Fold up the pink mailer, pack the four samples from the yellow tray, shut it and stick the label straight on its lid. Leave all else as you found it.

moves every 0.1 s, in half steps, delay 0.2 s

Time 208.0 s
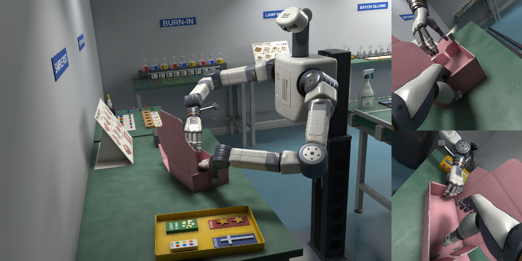C517 R491646658499600491496491401095t517490624i522601626m504598626r487599623l471594607e515591764 L504669619491597523538525411006t515463624i520442625m504443624r487444622l473442609e590627557

R500542508t500511502i500485501r500489500l500494503 Lm500502499
R501582516t500515501m500489500 Lt499495498i500504499
R504604519t500512500i500489500m500489500r500489500l500491502
R509598518t500509500i500490500m500489500r500489500l500489501e512542502
R513570515t500510500i500490500m500489500r500489500l500494500
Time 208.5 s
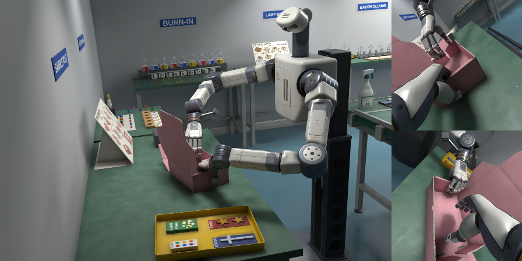C517 R491656660499600491496491401075t515502625i521590626m504593626r487594622l472593608e516595764 L504669619491597523538525411006t515463624i521442625m504443624r487444622l473442609e590627557

R515540515t500503500i500499500m500500499r500494500
R519516516t500508499i500498499m500500499r500495500l500499500 L500500502500502500500
R521504516t500502500i500498500m500497500 L501500504500504500500
R531502516t500499500i500499500m500499500 L502500509500508500500
R541502520t501503500i500497500m500498500 L504500511500512500500
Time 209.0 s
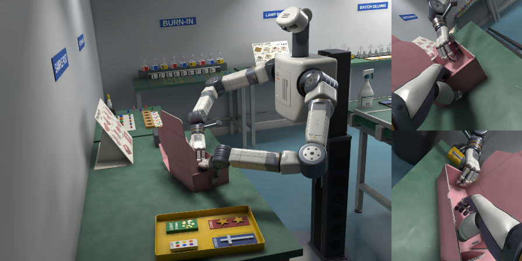C517 R495668664499600491496491401054t515513624i521581625m504584625r487581622l472583609e519601766 L504669620491597523537525411006t515463624i521442625m504443624r487444622l473442609e590627557

R551502522t501509499i500495500m500498500 L505500513500514500500
R553500523 L507500514500516500500
R553500521t500497500i500501500 L507500514500516500500
R547500520t500493501i500503500e513494525 L505500513500514500500
R540500516t500491501 L504500511500512500500
